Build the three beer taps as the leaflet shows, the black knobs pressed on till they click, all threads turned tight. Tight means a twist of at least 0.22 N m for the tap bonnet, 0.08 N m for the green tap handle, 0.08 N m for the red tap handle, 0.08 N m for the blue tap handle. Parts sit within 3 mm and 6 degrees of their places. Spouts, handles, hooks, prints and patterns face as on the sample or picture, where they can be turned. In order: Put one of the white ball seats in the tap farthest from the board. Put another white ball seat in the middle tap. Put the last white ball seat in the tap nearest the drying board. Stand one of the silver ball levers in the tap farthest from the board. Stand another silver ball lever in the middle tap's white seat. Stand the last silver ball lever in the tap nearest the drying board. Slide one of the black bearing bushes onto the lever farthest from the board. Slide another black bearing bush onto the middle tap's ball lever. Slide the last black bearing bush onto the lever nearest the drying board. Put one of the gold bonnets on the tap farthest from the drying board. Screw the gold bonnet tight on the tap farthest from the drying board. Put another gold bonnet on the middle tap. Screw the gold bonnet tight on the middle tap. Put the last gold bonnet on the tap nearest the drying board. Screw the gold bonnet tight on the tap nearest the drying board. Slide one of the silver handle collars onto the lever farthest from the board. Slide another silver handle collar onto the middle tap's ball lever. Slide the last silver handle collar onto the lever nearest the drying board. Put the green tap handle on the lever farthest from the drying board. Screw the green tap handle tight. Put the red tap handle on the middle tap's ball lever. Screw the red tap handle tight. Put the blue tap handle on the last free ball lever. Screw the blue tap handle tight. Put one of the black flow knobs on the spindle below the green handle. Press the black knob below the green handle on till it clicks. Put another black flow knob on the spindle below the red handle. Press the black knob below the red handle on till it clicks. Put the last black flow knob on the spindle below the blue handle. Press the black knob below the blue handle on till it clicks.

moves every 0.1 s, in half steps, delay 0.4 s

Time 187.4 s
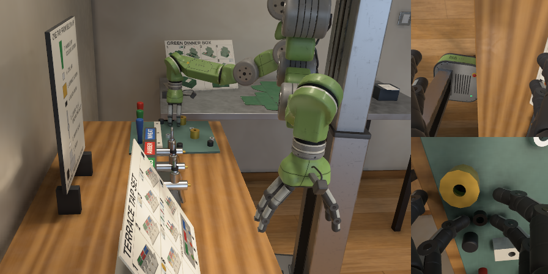C523 R475655654500600500503500400074t518433647i518523646m482519647r482481647e547590625 L552615417500600500400500493126t518574647i518426647m482426647r482574647e563576489

Rm500498500r500503500
Rm500497499r500504500
Rm500496499
Rm500495499r500504500
Rm500494499r500505499
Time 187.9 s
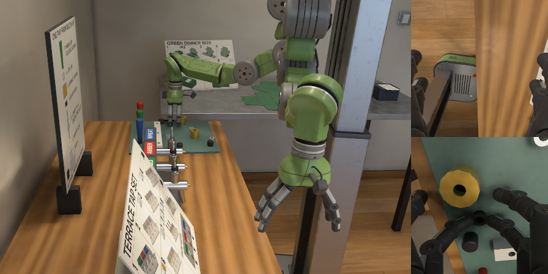C523 R475655654500600500503500400074t518433647i518523646m482516647r482484647e547590625 L552615417500600500400500493126t518574647i518426647m482426647r482574647e563576489

R503496500m500494498r500505498
R503492500
R501482502
R501472502m500503501r500498500
R501468502
R503472500m500504501r500497501
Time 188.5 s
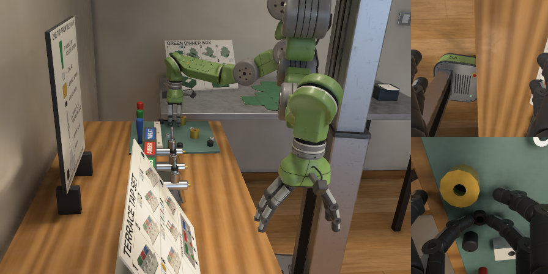C523 R475654654500600500503500400074t518433647i518523646m482512646r482487647e547589625 L552615417500600500400500493126t518574647i518426647m482426647r482574647e563576489

R503484500
hold
hold
hold
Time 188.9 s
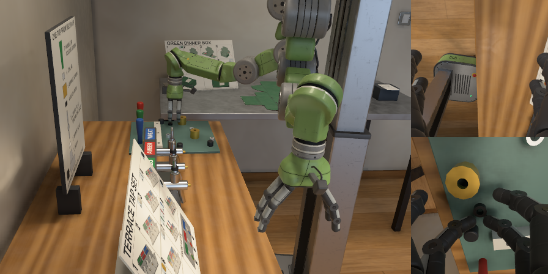C523 R475649654500600500503500400074t518433647i518523646m482514647r482486646e547588625 L552615417500600500400500493126t518574647i518426647m482426647r482574647e563576489

hold
R503488500t500517500i500498500m500507500r500493500
R503474500t500522500
R501454502500498500500t500521500
R501438502500496500500t500515500
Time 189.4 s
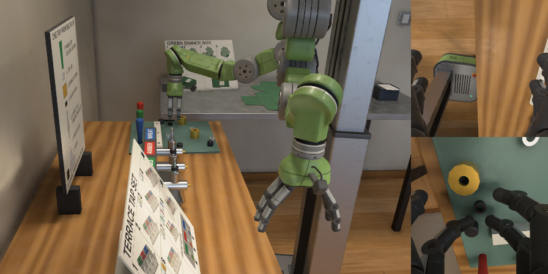C523 R475647654500600500503500400074t518433647i518523646m482514646r482485647e547587625 L552615417500600500400500493126t518574647i518426647m482426647r482574647e563576489

R501430502500494500500t500512500
R501432502499494498500t500512500
R501450502499496498500t500512500e494466502 Le500502500
R501468502t500513500
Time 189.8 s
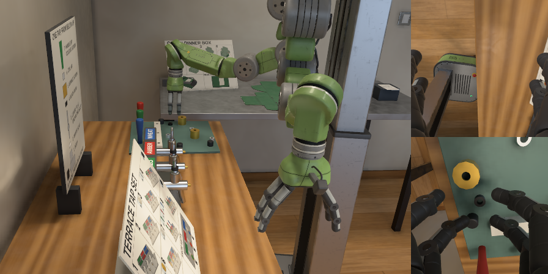C523 R475638654499600500504500400049t518457647i518521646m482521646r482479647e546584625 L552615417500600500400500493126t518574647i518426647m482426647r482574647e563576489

Rt500505499i500494498m500494498r500506498
Rt500519493i500472488m500472488r500528488
R501498502t500504500i500501500m500501500r500499500
Rt500513496i500488495m500488495r500512495
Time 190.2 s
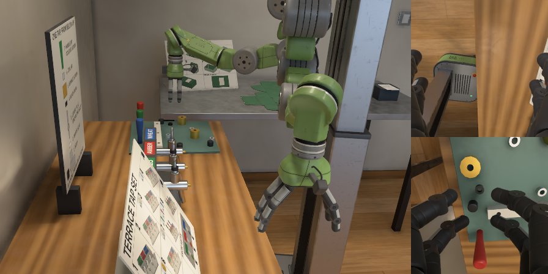C523 R475627654500600500507500400033t518472647i518521646m482521647r482479647e545578625 L552615416500600500400500493126t518574647i518426647m482426647r482574647e563576489

Rt500482503i500509506m500509505r500491505
Rt500466502i500512503m500512503r500488503
Rr500486504
hold
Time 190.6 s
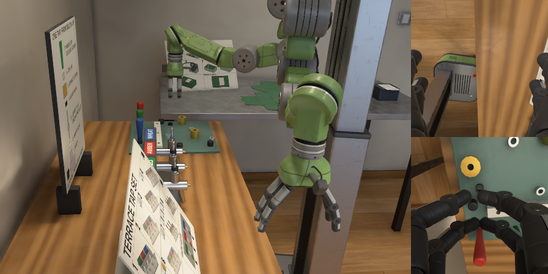C523 R475626654500600500507500400012t518483645i518511643m482511643r482489644e545578626 L552615417500600500400500493126t518574647i518426647m482426647r482574647e563576489

Ri500504501
hold
hold
hold
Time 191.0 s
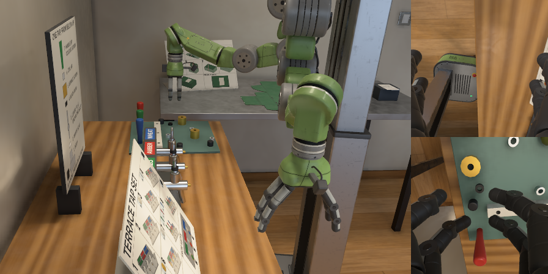C523 R475626654500600500507500400054t518450647i518521646m482522646r482479646e545578626 L552615417500600500400500493126t518574647i518426647m482426647r482574647e563576489

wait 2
R503510500
R503524500
R504546502
R502564503
R502572503
R501570502
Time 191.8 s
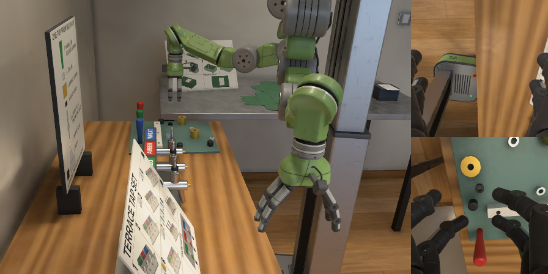C523 R475629654500600500507500400057t518449647i518523647m482523646r482478647e545579625 L552615416500600500400500493126t518574647i518426647m482426647r482574647e563576489

R503552500
R503530500
R503512500
hold
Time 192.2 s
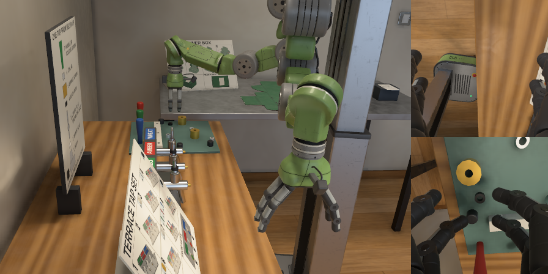C523 R475642654501600500507500400057t518449647i518523647m482523646r482478647e546585625 L552615417500600500400500493126t518574647i518426647m482426647r482574647e563576489

hold
R501512502
R501526502
R503530500
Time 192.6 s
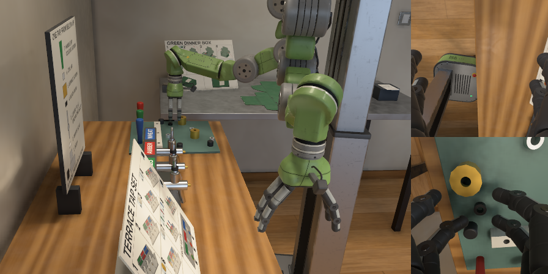C523 R475648654500600500507500400057t518449647i518523647m482523646r482478647e546587625 L552615416500600500400500493126t518574647i518426647m482426647r482574647e563576489

R501526502
R501516502
R503504500
hold
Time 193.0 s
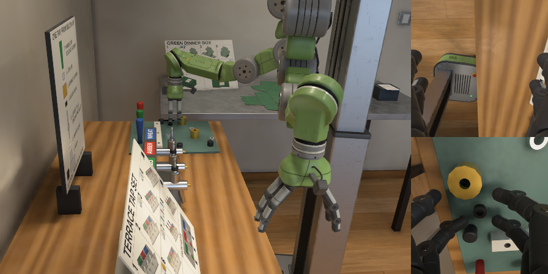C523 R475652654500600500507500400057t518449647i518523647m482523646r482478647e546588625 L552615417500600500400500493126t518574647i518426647m482426647r482574647e563576489

hold
Rm500497501r500503501
hold
hold
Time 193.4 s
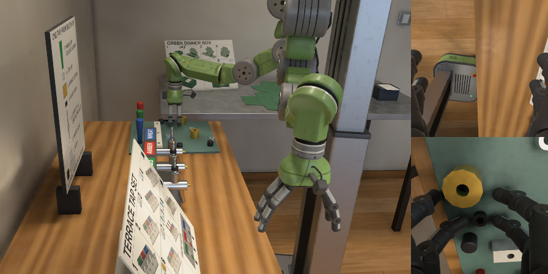C523 R475655654500600500507500400057t518449647i518523647m482523646r482478647e546589625 L552615416500600500400500493126t518574647i518426647m482426647r482574647e563576489

Rm500496500r500505500
Rm500495500r500505499
hold
Rm500496500
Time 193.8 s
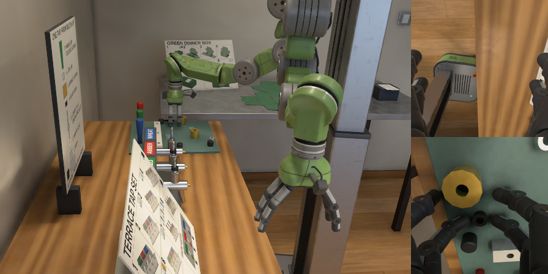C523 R475655654500600500507500400057t518449647i518523647m482521647r482480648e546589625 L552615417500600500400500493126t518574647i518426647m482426647r482574647e563576489

Rr500502500
Rm500496499r500503500
Rm500495498r500505499
Rr500506498
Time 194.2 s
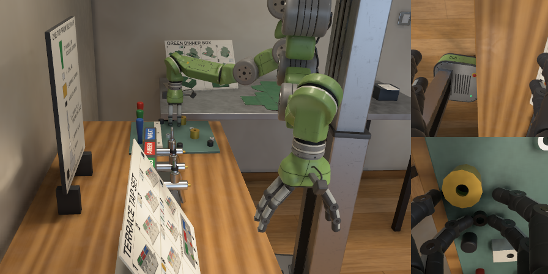C523 R475655654500600500507500400057t518449647i518523647m482517647r482484647e546589625 L552615417500600500400500493126t518574647i518426647m482426647r482574647e563576489

Rm500495498r500506498
Rm500495498
R501496502m500494498r500506498
R501492502
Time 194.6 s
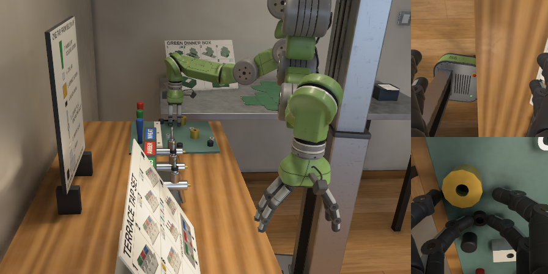C523 R475655654500600500507500400057t518449647i518523647m482515647r482484647e546589625 L552615417500600500400500493126t518574647i518426647m482426647r482574647e563576489

R503482500
R503470500
R503468500500498500500
R503474500
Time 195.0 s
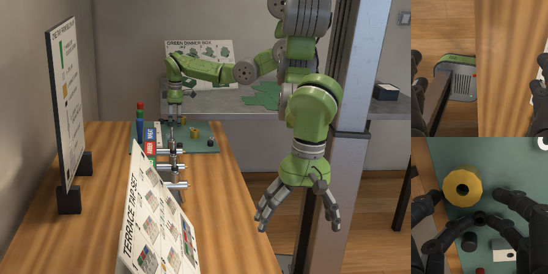C523 R475654654500600500507500400057t518449647i518523647m482515647r482485647e546589625 L552615417500600500400500493126t518574647i518426647m482426647r482574647e563576489

R500484500
hold
R501498502
hold
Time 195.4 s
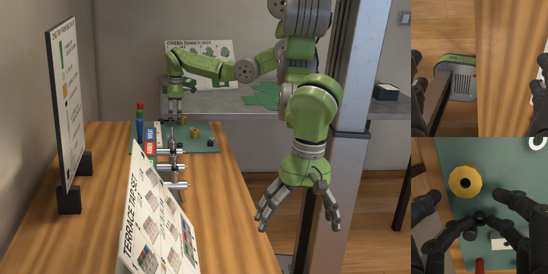C523 R475648654500600500508500400057t518449647i518523647m482515647r482485647e547587625 L552615416500600500400500493126t518574647i518426647m482426647r482574647e563576489

R503498500
R503486498
R503470490
R506456465
R509446434
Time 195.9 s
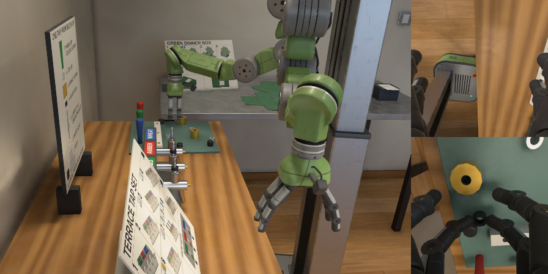C523 R475648654500600500508500400057t518449647i518523647m482515647r482485647e546587625 L552615417500600500400500493126t518574647i518426647m482426647r482574647e563576489

R511444407
R510448387
R511452379
R511456379
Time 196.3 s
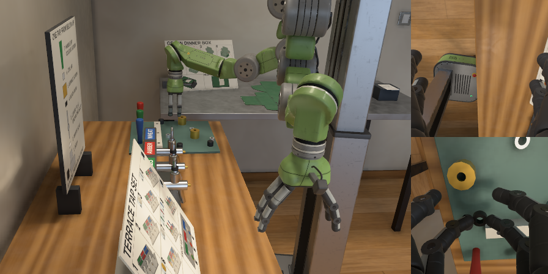C523 R476640648500600500508500400057t518449647i518523647m482515647r482485647e549585622 L552615417500600500400500493126t518574647i518426647m482426647r482574647e563576489

R513462378
R513464378
R513464378
R513466375
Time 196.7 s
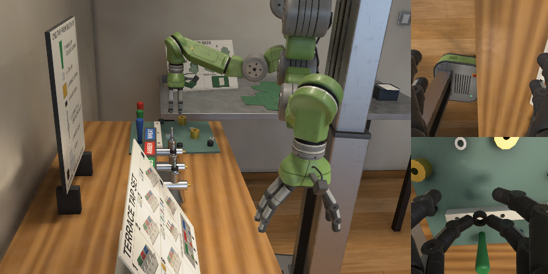C523 R478628620500600501508501400057t518449647i518523647m482515647r482485647e553583615 L552615416500600500400500493126t518574647i518426647m482426647r482574647e563576489

R513468375
R513470375
R512468376
R513468378
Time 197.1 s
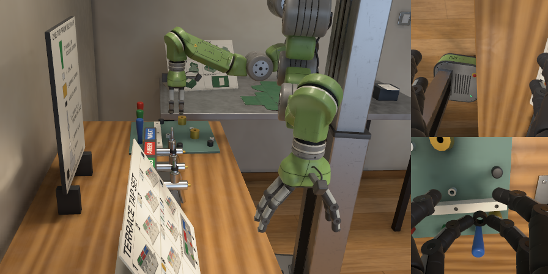C523 R480621597500600501508501400057t518449647i518523647m482515647r482485647e552580609 L552615416500600500400500493126t518574647i518426647m482426647r482574647e563576489

R513472388
R510476403
R507482431
R506488459
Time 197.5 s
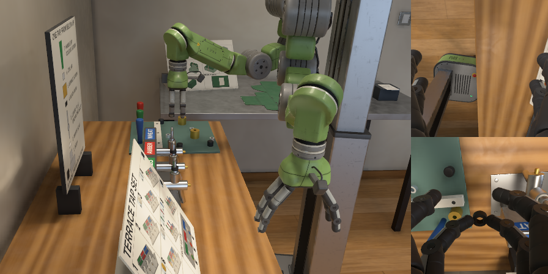C523 R483614569500600501508501400057t518449647i518523647m482515647r482485647e547576600 L552615416500600500400500493126t518574647i518426647m482426647r482574647e563576489

R505494483
R503498498498500501500
hold
hold
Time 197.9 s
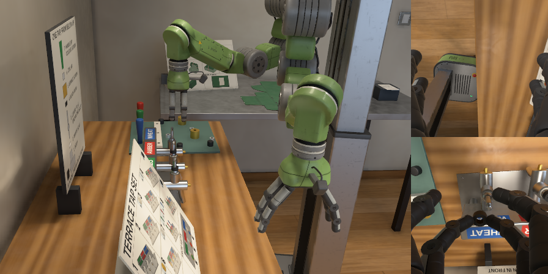C523 R484610550500600501508501400057t518449647i518523647m482515647r482485647e543573592 L552615416500600500400500493126t518574647i518426647m482426647r482574647e563576489

R502510503
R502522503e502512503
R502528503e505510503
R502526503e505510503
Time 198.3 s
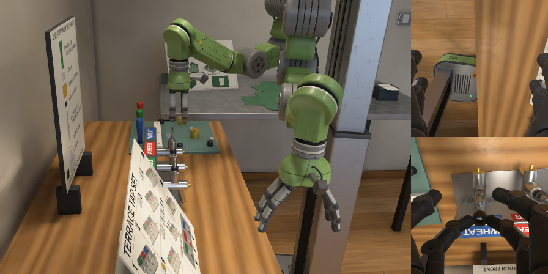C523 R484610549500600500508500400057t518449647i518523647m482515647r482485647e543574592 L552615416500600500400500493126t518574647i518426647m482426647r482574647e563576489

R502522503e505508503
R501520502
R501518502
R501518502
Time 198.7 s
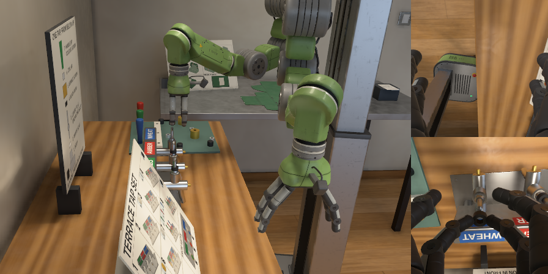C523 R484615549500600500508500400057t518449647i518523647m482515647r482485647e544576592 L552615416500600500400500493126t518574647i518426647m482426647r482574647e563576489

R503522500
R504524502
R502522503
R502518503
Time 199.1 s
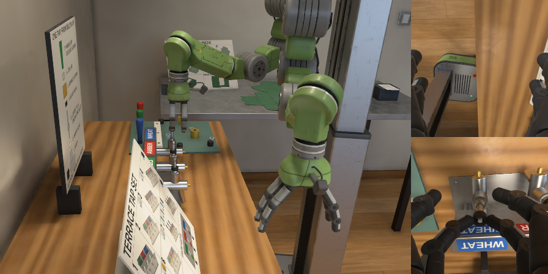C523 R484619549500600500508500400057t518449647i518523647m482515647r482485647e544578593 L552615416500600500400500493126t518574647i518426647m482426647r482574647e563576489

R501510502
hold
hold
hold
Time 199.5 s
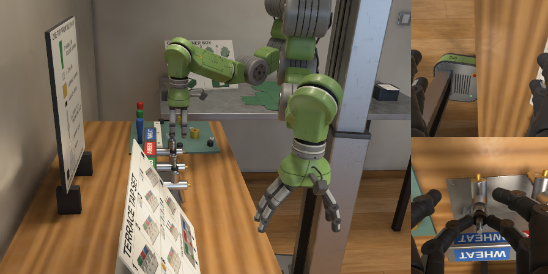C523 R484624549500600500508500400057t518449647i518523647m482515647r482485647e545582593 L552615416500600500400500493126t518574647i518426647m482426647r482574647e563576489

hold
Rm500503500r500497500
Rm500503499r500497499
hold
Rm500503500r500496500
Rm500505501r500495501
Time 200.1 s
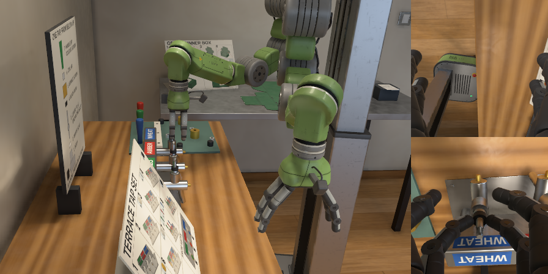C523 R484625549500600500508500400057t518449647i518523647m482516647r482484647e545582593 L552615416500600500400500493126t518574647i518426647m482426647r482574647e563576489

hold
Rr500497500
hold
hold
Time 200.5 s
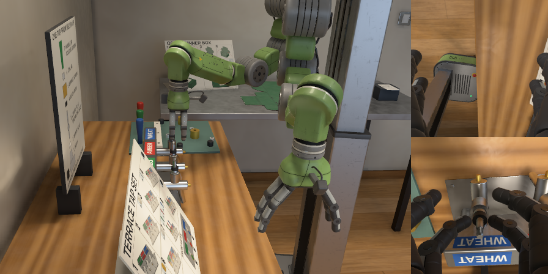C523 R484625549500600500508500400057t518449647i518523647m482519646r482480647e545582593 L552615416500600500400500493126t518574647i518426647m482426647r482574647e563576489

R502486503t500508500
R502468503t500514500
R503442500t500514500
R501420502t500512500
R503410508t500512500
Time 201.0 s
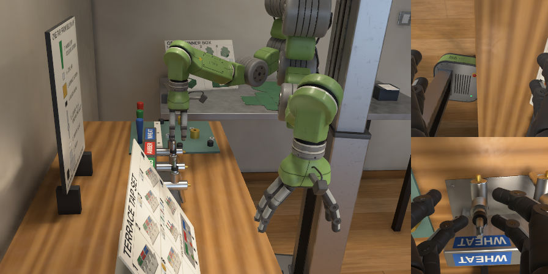C523 R484624549500600500508500400056t518450647i518523647m482522647r482477647e545581593 L552615416500600500400500493126t518574647i518426647m482426647r482574647e563576489

R502416516500498500500t500512500
R501448537500494500500t500505499i500493498m500493498r500507498
R500484561502488499500t500518494i500472488m500473488r500528488
R500516587502484499500t500503500i500501500m500502500r500499500
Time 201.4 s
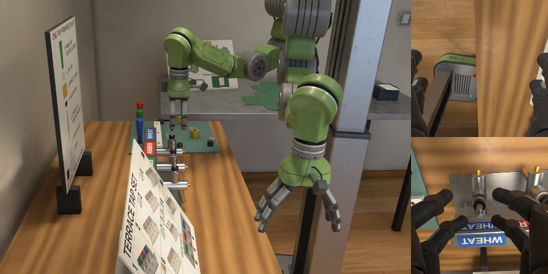C523 R484608549499600500508500400039t518467647i518523647m482522647r482477647e544572593 L552615416500600500400500493126t518574647i518426647m482426647r482574647e563576489

R501536604500482500500t500501501
R502546613500480500500m500516505
R501548614500480500500
R499550615502478499500
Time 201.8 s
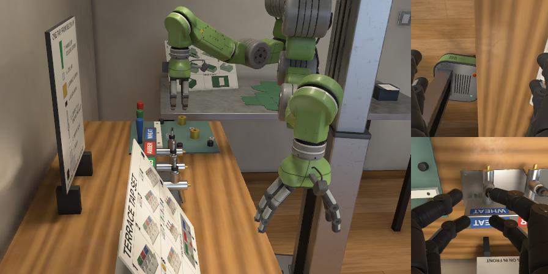C523 R484603562500600500516500401008t518483644i518506641m482507641r482493641e547567599 L552615416500600500400500493126t518574647i518426647m482426647r482574647e563576489

R499550615503478500500
R501550617503480500500i500501500
R501550617501480502500
R501548617501478502500
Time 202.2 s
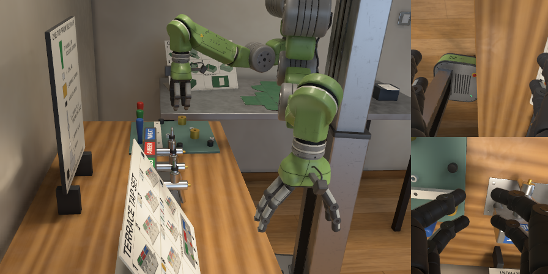C523 R484612583500600499529499404028t518477646i518522646m482523646r482478646e554574608 L552615417500600500400500493126t518574647i518426647m482426647r482574647e563576489

R501548617503478500500
R498550616503480500500
R498550616501480502500
R499548615500480500500
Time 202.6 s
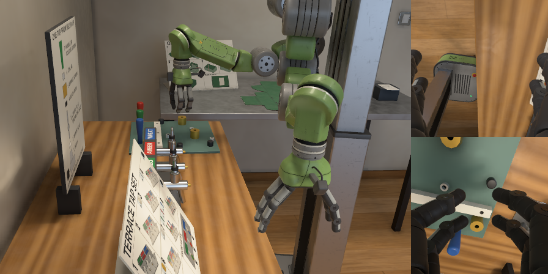C523 R484624609500600499544499410030t518477647i518523647m482523646r482477646e559578614 L552615416500600500400500493126t518574647i518426647m482426647r482574647e563576489

R498546614503480500500
R498544604503482500500
R499538590501484502500e479516525 Le500498500
R500524564501488502500
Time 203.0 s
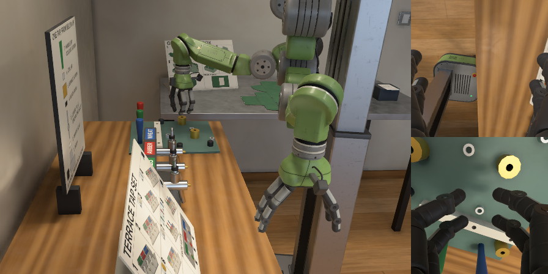C523 R484635634500600499558499419030t518477647i518523647m482523646r482477646e557581618 L552615416500600500400500493126t518574647i518426647m482426647r482574647e563576489

R500514536503492500500
R500504516
R501500504
hold
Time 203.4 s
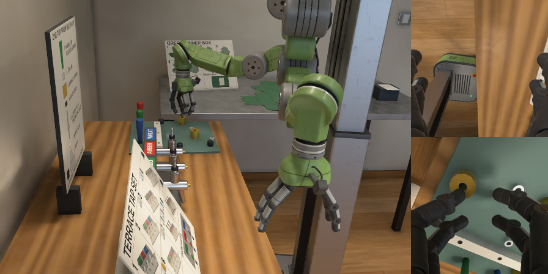C523 R483644656500600498569499428030t518477647i518523647m482523646r482477646e553584624 L552615417500600500400500493126t518574647i518426647m482426647r482574647e563576489

hold
hold
hold
R501512502
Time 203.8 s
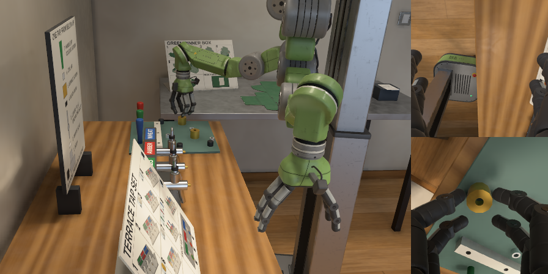C523 R483645658500600500570499429030t518477647i518523647m482523646r482477646e552584624 L552615417500600500400500493126t518574647i518426647m482426647r482574647e563576489

R501524502
R501526502
R501522502
R501512502
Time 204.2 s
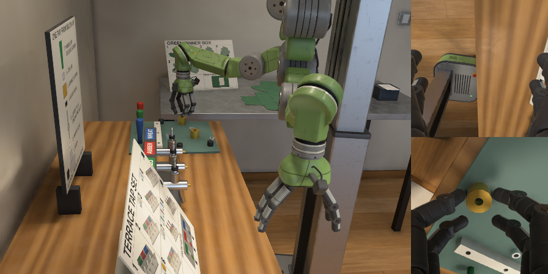C523 R483646658500600500570499429030t518477647i518523647m482523646r482477646e552585624 L552615417500600500400500493126t518574647i518426647m482426647r482574647e563576489

hold
hold
Rt500503500i500497500m500498500r500502500
Rt500505500i500495500m500495500r500504500
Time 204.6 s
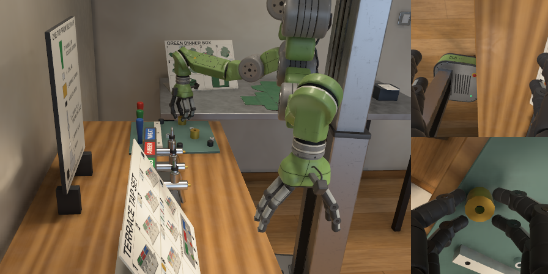C523 R483651658501600500570499429030t518477647i518523647m482523646r482477646e552586625 L552615417500600500400500493126t518574647i518426647m482426647r482574647e563576489

hold
Rt500505500i500495500m500495500r500504500
Rt500505500i500495500m500495500r500504500
Rt500505500i500495500m500495500r500504500
Rt500499500i500499500m500501500r500505500
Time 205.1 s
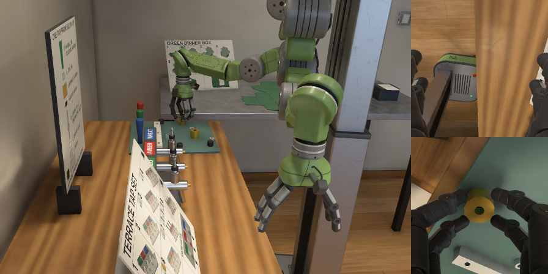C523 R483651658500600500570500429021t518482647i518519647m482519646r482481646e552586624 L552615417500600500400500493126t518574647i518426647m482426647r482574647e563576489

Rt500506498i500492497m500492497r500507498
Rt500512495i500483493m500483493r500515494
Rt500515494i500480491m500479491r500518492
Rt500510496i500485494m500484494r500514494
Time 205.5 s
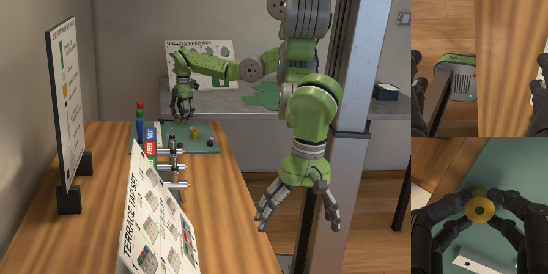C523 R483651658500600500570500429016t519484647i518517647m482517647r482483647e552586624 L552615417500600500400500493126t518574647i518426647m482426647r482574647e563576489

R501498502
R501494502m500487495
R501480502
R503468500
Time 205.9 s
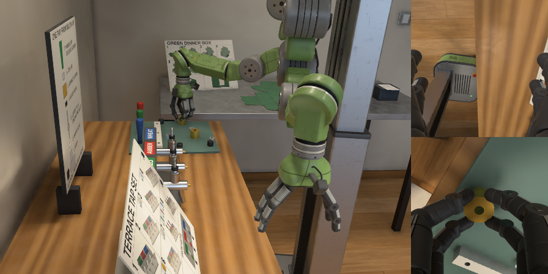C523 R483651658500600500570500429010t520488646i518513646m482513645r482485646e552586624 L552615417500600500400500493126t518574647i518426647m482426647r482574647e563576489

R503468500
R503472500t499509496i500485493m500486494r500515493
R503482500t499510495i500483492m500484493r500517492
Rt499512495i500481491m500482492r500519491
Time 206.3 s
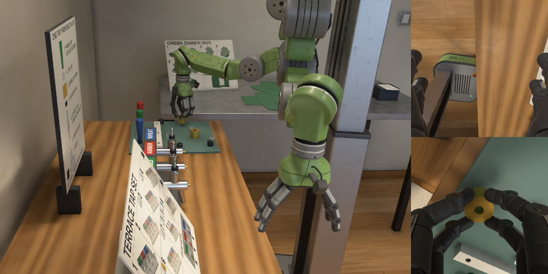C523 R483646659500600500570500429010t520488646i518513646m482513645r482485646e552585624 L552615417500600500400500493126t518574647i518426647m482426647r482574647e563576489

Rt499512494i500480490m500481491r500520491
hold
hold
R502490493498496501500
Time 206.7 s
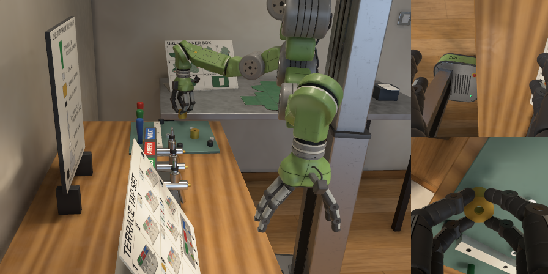C523 R483643658500600500570500429009t520488645i518513646m482513645r482485646e552584624 L552615417500600500400500493126t518574647i518426647m482426647r482574647e563576489

R505480481498486501500
R511474453500470500500
R517472425500452500500
R522468401500436500500
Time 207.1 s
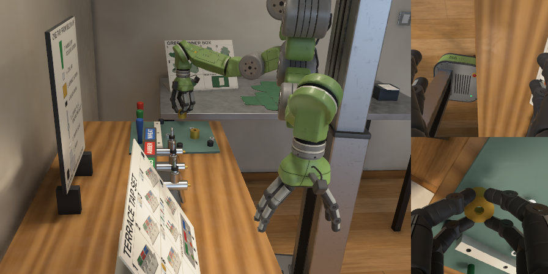C523 R483643658500600499571499429008t520489645i518513646m482513645r482486646e552584624 L552615417500600500400500493126t518574647i518426647m482426647r482574647e563576489

R524466385500426500500
R526468378500422500500e543492474 Le500498500
R526470378497422500500
R524474379497422500500
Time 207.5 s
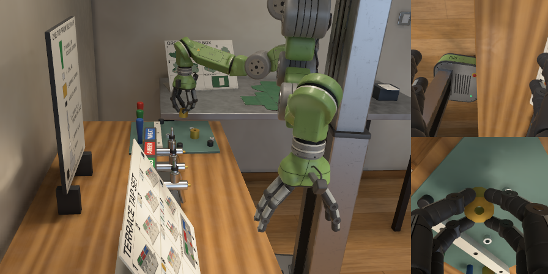C523 R487636639500600500593500464008t520489645i518513646m482513645r482486646e559581619 L552615417500600500400500493126t518574647i518426647m482426647r482574647e563576489

R521474379499420498500
R520472377499420498500
R517472377497420500500
R513472375497420500500
